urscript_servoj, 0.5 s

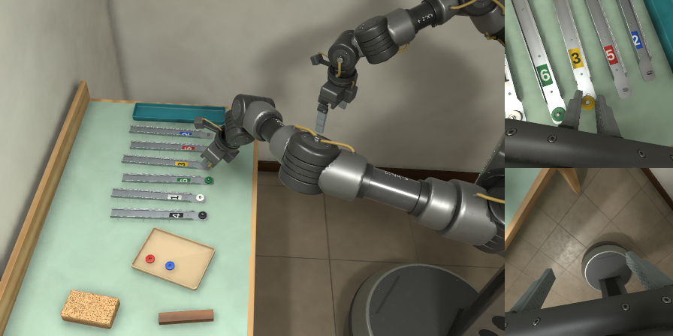R joints 130 -18 -127 74 -49 50 -172, 521 82 173, 0 0 -100, 0 -100 0, 110. L joints 100 27 -118 65 -53 -2 -44, 754 315 33, 47 3 -88, 8 -100 0, 21. Torso joints 629. Camera 159 1002 1050, 36 -55 -75, -80 -59 5
servoj([2.2726, -0.3206, -2.2227, 1.2844, -0.8486, 0.8700, -3.0031]) # right
rq_move(0) # right
servoj([1.7507, 0.4663, -2.0549, 1.1336, -0.9198, -0.0303, -0.7618]) # left
rq_move(206) # left
set_torso([0.629])

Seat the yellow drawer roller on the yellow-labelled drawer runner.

servoj([1.7371, 0.4046, -2.0709, 0.9907, -0.9456, 0.0680, -0.8104]) # left
rq_move(225) # left
